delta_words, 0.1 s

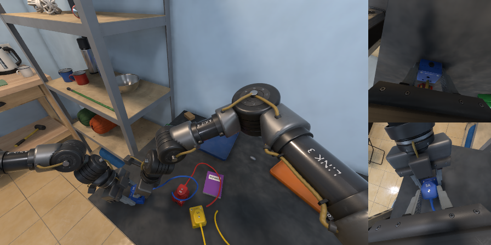R -174 554 269, -49 87 3, 7 0 100, 37. L -204 613 271, 51 86 -4, 7 0 100, 49. Base. Camera 1431, 0 64 77, 100 0 0

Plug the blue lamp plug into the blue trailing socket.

R right 1 down 10 tipaway 0 close 9 L right 0 close 10 B500500500
